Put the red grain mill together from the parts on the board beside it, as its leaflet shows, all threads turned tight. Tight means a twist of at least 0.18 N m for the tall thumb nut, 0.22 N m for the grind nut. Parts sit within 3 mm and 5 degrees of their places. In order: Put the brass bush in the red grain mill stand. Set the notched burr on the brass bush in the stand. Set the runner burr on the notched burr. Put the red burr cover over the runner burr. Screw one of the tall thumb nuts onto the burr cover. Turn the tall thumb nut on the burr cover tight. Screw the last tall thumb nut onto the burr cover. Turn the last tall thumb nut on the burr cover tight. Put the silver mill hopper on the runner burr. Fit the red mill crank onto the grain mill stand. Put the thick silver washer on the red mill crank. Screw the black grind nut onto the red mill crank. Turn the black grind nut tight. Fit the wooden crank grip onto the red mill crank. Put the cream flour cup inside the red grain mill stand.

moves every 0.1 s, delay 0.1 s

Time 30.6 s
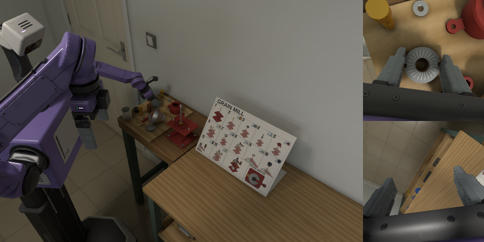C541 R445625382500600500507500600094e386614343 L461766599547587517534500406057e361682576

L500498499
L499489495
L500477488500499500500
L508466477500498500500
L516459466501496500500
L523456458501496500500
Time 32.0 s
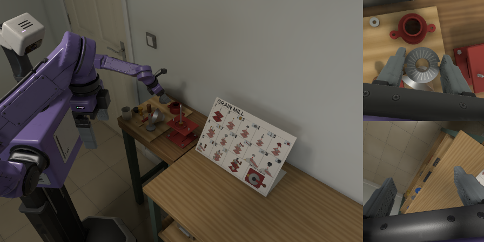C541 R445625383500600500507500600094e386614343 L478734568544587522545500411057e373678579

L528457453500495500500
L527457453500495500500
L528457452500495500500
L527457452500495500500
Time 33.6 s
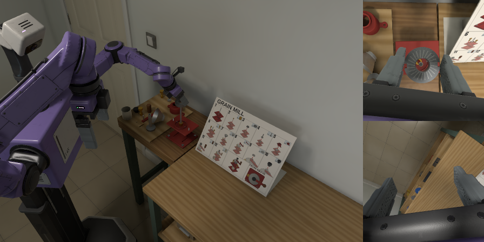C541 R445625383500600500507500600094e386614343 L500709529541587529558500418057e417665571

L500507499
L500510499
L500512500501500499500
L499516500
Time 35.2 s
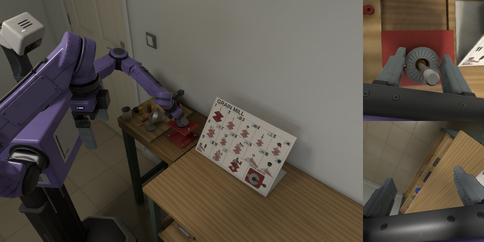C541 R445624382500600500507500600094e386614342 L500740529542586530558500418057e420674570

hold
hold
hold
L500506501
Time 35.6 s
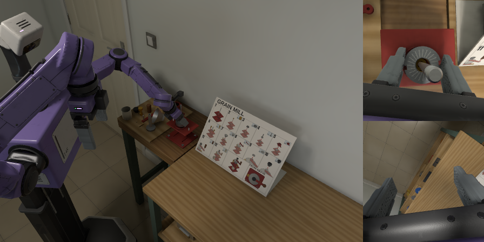C541 R445625382500600500507500600094e386614342 L500742529542585531558500418057e420674570

L499502501
L499499501498501502500
L499497501
L499496501499503501500
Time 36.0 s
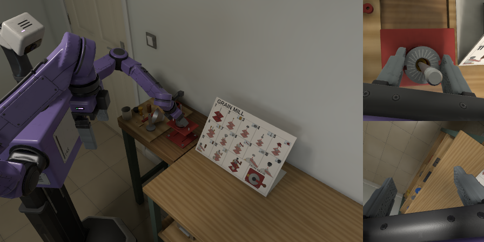C541 R446625382500600500507500600094e386614342 L500742529541586529557500418057e420674570

L499496500500504500500
L499496500500505500500
L499497499500504500500
L500498500500504500500
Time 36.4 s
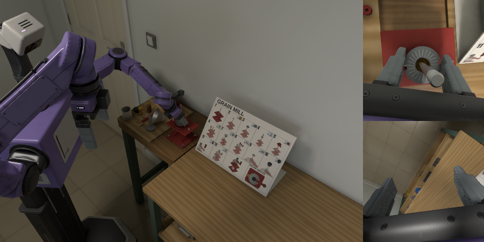C541 R445625382500600500507500600094e386614342 L500741529542587527554500416057e418674571

L500499500500504500500
hold
L499499500500502500500
hold
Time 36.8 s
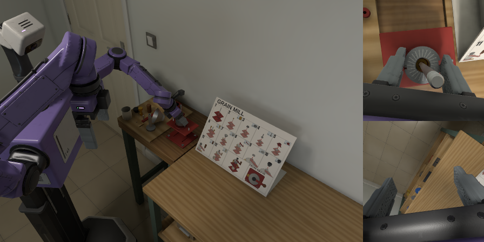C541 R446625382500600500507500600094e386614342 L500741529543587526551500414057e417674571

hold
hold
L500502500
L499505500500500499500
L499507500
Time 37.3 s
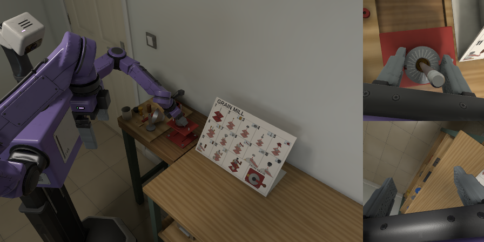C541 R446625382500600500507500600094e386614342 L500741529543587525550500414057e417674571

L499508499
L500509499
L500509499
hold
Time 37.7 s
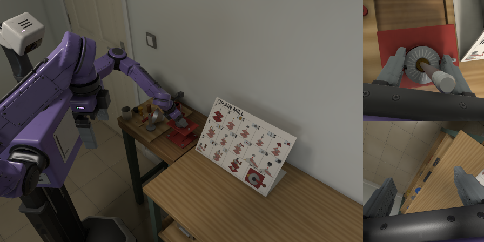C541 R445625382500600500507500600094e386614342 L500744529544586525550500414057e417675571

hold
hold
hold
L499501500
L499500500499500500510
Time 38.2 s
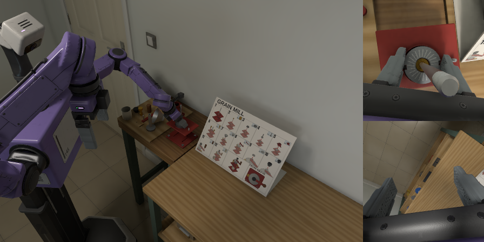C541 R445625382500600500507500600094e386614342 L500745529544586526550500413057e418675571

hold
hold
hold
hold
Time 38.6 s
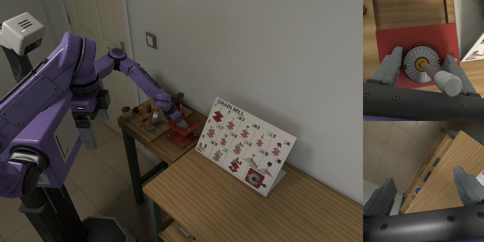C541 R445625382500600500507500600094e386614342 L500745529544586525550499413067e417675571

hold
L492491499500501501500
L482483499500502502492
L465481505499504504500
L451485512498506506491
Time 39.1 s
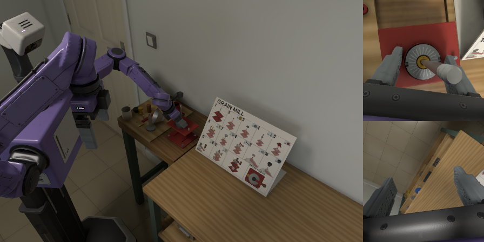C541 R446625382500600500507500600094e386614342 L498743529544587524549500413061e415674572

L440490519497508508500
L436492522496509509493
L434492522496509509500
L434492522496510509494
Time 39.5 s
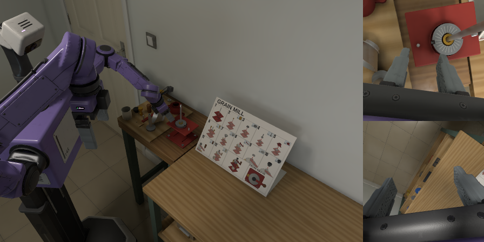C541 R445625382500600500507500600094e386614342 L481738534539590519543501410045e398674578

L435493521496510509500
L438496521496509509500e423501492
L452505517497507508500
L469514512
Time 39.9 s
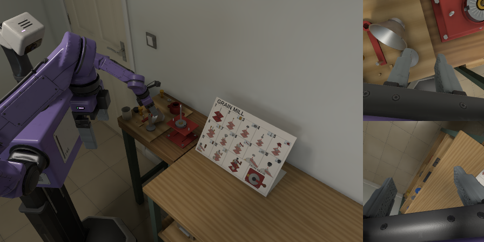C541 R445625382500600500507500600094e386614342 L461736541532594511533500406039e373675579

L485514507
L494510503
hold
hold
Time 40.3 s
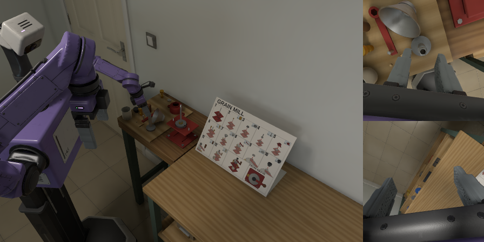C541 R445625382500600500507500600094e386614343 L453740544528595509529500404039e364675577

hold
L502510501
L505520503500501501500
L508529504
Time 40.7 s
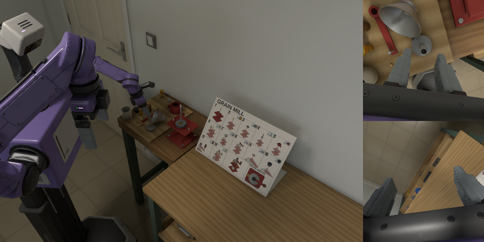C541 R445625382500600500507500600094e386614342 L453740544528596509529500404039e364675577

L509531504
L508528503
L506522502
L503514501
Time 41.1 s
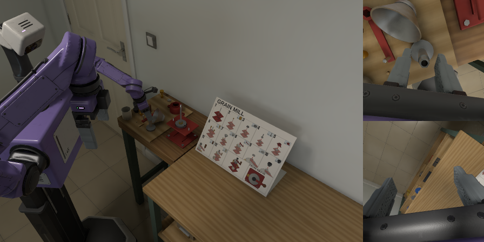C541 R446625382500600500507500600094e386614342 L456750545527596508528500404039e369675578

hold
hold
L500500500500500500469
L500500500
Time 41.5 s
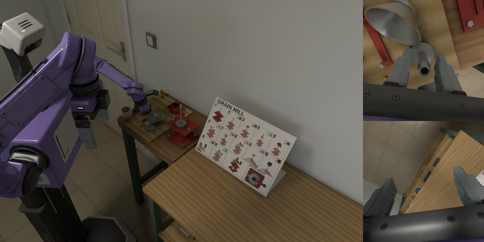C541 R445625382500600500507500600094e386614342 L456753545527596508528500404039e371675579

hold
hold
L500498500
L499487500
L498473499
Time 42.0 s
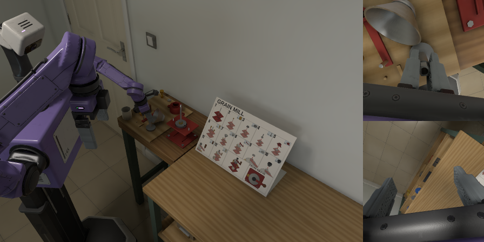C541 R446625382500600500507500600094e386614342 L456753545527596508528500404017e371675579

L500457497
L504446494500501500500
L515442491500503499500
L526443487500504499500
